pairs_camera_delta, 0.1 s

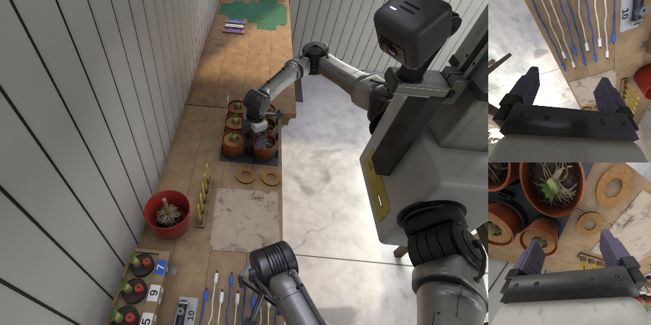R 35 -100 1137, -6 64 76, 50 68 -54, 94. L 45 304 675, -6 65 76, -82 -46 33, 94. Base. Camera 956, 6 -65 -76

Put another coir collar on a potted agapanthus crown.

R: position x=-13 y=+54 z=-7 rotation rx=-0.1 ry=+1.2 rz=+1.4 | L: position x=+0 y=-1 z=+0 rotation rx=+0.0 ry=+0.0 rz=+0.1 | base forward=+0 left=+0 turn_left=+0.0
